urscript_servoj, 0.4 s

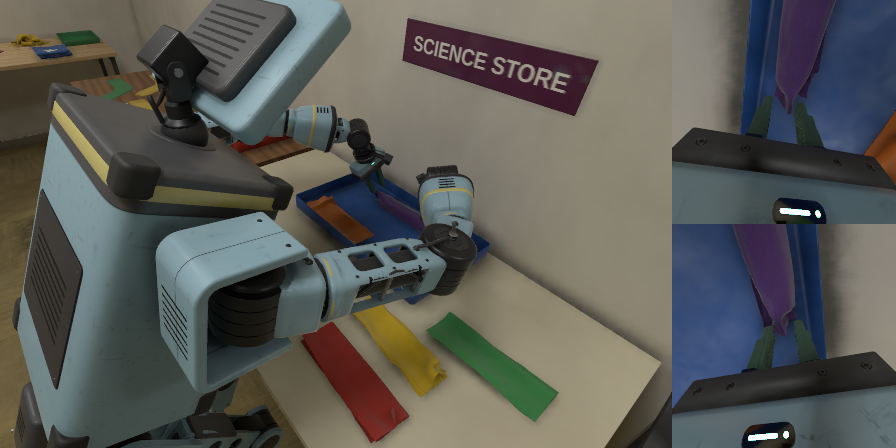R joints 106 20 -83 60 68 -66 -46, 718 -145 58, 38 9 -92, 92 -5 38, 28. L joints 115 13 -101 49 88 -57 -56, 735 119 58, 36 -13 -92, -92 6 -38, 31. Torso joints 386. Base. Camera -72 -565 714, 53 58 -62, 75 -66 2
servoj([1.8578, 0.3488, -1.4483, 1.0521, 1.1798, -1.1583, -0.7948]) # right
rq_move(190) # right
servoj([2.0027, 0.2298, -1.7686, 0.8584, 1.5352, -0.9868, -0.9840]) # left
rq_move(184) # left
set_torso([0.386])
set_base([0.000, 0.000, 0.0000])

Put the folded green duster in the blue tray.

servoj([1.8980, 0.4466, -1.4025, 1.2116, 1.2504, -1.2805, -0.7652]) # right
rq_move(173) # right
servoj([2.0724, 0.3355, -1.7350, 1.0290, 1.5739, -1.1029, -0.9487]) # left
